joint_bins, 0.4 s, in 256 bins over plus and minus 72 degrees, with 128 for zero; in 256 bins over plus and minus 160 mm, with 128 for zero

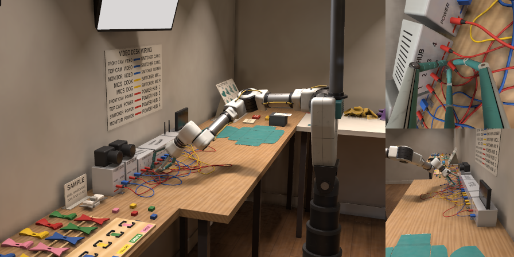R joints 90 17 -114 86 41 -64 -80, 797 -24 18, 67 -10 -74, -73 12 -68, 19, tips 0 -15 199, 15 9 199, -14 7 199. Torso joints 343. Base. Camera -151 1937 717, 35 -91 -22, -93 -36 0

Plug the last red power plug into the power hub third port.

128 128 128 128 128 128 128 9 128 128 128 120 124 126 136 123 126 128 128 128 128
